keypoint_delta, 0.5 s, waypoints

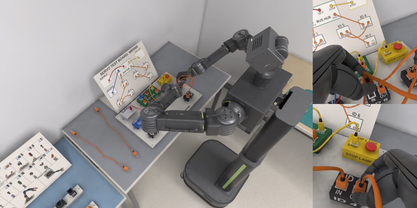R 141 1223 977, -25 91 -32, -65 8 75, 15, tips 12 20 104, 13 58 105, 5 36 59, -8 34 54, -18 33 49. L 66 1130 847, 28 90 32, 77 -2 -63, 2, tips 13 -29 104, 13 -49 105, 5 -38 52, -9 -36 47, -18 -35 43. Base. Camera 2067, -1 84 55, 100 2 0

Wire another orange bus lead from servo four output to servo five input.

R543425510504501497498501504t500498500i500503500m500500503r500500501l500500501 L487534517494500503502499498t501487496i502513495m500500500r500501500l500500500 B500500500
